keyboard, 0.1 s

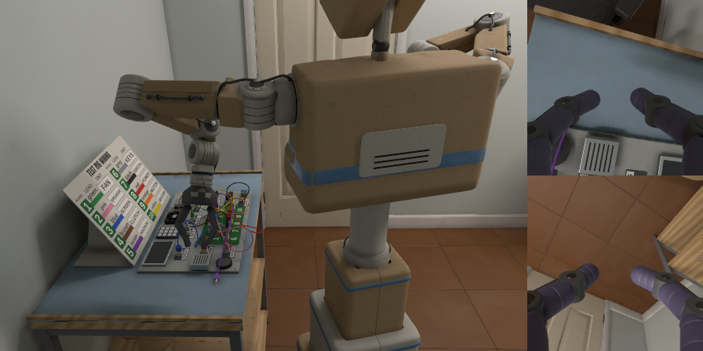R 437 540 1276, -7 98 16, -89 1 -45, 26, tips 0 -21 146, 0 21 147. L -206 623 875, -11 85 -51, -96 -23 -17, 24, tips 0 21 146, 0 -20 147. Base. Camera 772, -2 45 89, 100 5 0

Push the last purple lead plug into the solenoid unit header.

L> d8 f21 s8 j1
